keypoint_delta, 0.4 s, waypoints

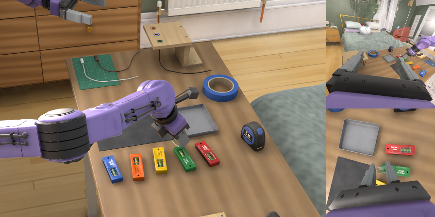R 83 992 1098, 33 90 29, 64 1 -77, 29. L -172 797 1433, 96 10 -28, -28 5 -96, 94. Camera 1038, 2 63 78, 100 -4 0

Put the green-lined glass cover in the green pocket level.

R502511488537499478508498471 L500500500
